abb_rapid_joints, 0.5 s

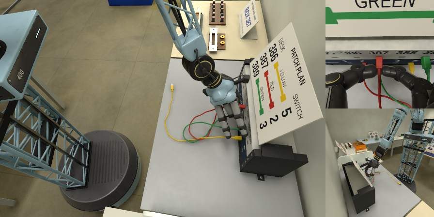R joints -6 61 -16 101 -13 -18 125, 867 -109 981, 59 -15 -79, -31 -95 -5, 6, tips 0 -17 158, 30 126 156, 0 13 161, -30 126 156. Torso joints 758. Camera 586 -493 1625, -2 55 -83, 99 -11 -9
MoveAbsJ [-6.3,60.5,-16.0,101.0,-12.5,-17.6,125.1], vmax, fine, tool0;
g_MoveTo 6.3;
Set_thumb [0.0,-16.8,157.9];
Set_index [30.3,126.2,155.5];
Set_middle [0.0,12.8,160.9];
Set_ring [-30.3,125.6,156.2];
Set_torso [757.9];

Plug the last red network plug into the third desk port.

MoveAbsJ [-7.2,60.7,-17.1,101.2,-13.4,-18.1,127.1], vmax, fine, tool0;
g_MoveTo 0.0;
Set_thumb [0.0,0.6,147.5];
Set_index [30.3,125.7,155.8];
Set_middle [0.0,-14.3,143.0];
Set_ring [-30.3,127.3,154.5];
